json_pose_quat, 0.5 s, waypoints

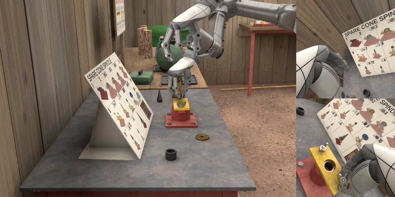R 617 -126 97, 0 0 -100, 86 51 0, 9, tips 16 36 135, 26 62 135, 7 61 135, -11 47 60. L 621 189 307, 0 -1 -100, -94 -35 1, 54, tips 13 -16 134, 25 -86 136, 7 -86 135, -11 -44 72. Base. Camera 671 1179 474, 5 -96 -29, -100 -5 -3
{"right": {"position": [0.617, -0.126, 0.097], "rotation": [0.002, 0.496, 0.868, -0.001], "gripper": 0.009, "thumb": [0.016, 0.036, 0.135], "index": [0.026, 0.062, 0.135], "middle": [0.007, 0.061, 0.135], "ring": [-0.011, 0.047, 0.060]}, "left": {"position": [0.621, 0.189, 0.307], "rotation": [0.003, 0.822, -0.569, 0.000], "gripper": 0.054, "thumb": [0.013, -0.016, 0.134], "index": [0.025, -0.086, 0.136], "middle": [0.007, -0.086, 0.135], "ring": [-0.011, -0.044, 0.072]}, "base": [0.000, 0.000, 0.000]}

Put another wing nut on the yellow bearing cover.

{"right": {"position": [0.618, -0.125, 0.099], "gripper": 0.011, "thumb": [0.016, 0.035, 0.134], "index": [0.026, 0.063, 0.136], "middle": [0.007, 0.062, 0.135], "ring": [-0.011, 0.046, 0.060]}, "left": {"middle": [0.007, -0.087, 0.135], "ring": [-0.011, -0.043, 0.071]}}
